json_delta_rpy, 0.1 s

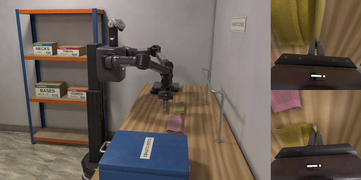R 486 -125 47, -3 0 -100, -100 0 3, 4. L 486 99 47, -2 0 -100, -100 0 2, 6. Base. Camera 596 -1942 674, -18 95 -26, 98 18 0

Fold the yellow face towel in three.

{"right": {"position": {"x": 4.1, "y": 0.1, "z": 3.3}, "rotation": {"roll": 0.0, "pitch": 0.4, "yaw": 0.0}, "grip": 0.02}, "left": {"position": {"x": 4.7, "y": -0.4, "z": 3.5}, "rotation": {"roll": 0.1, "pitch": 0.4, "yaw": 0.0}, "grip": 0.07}}
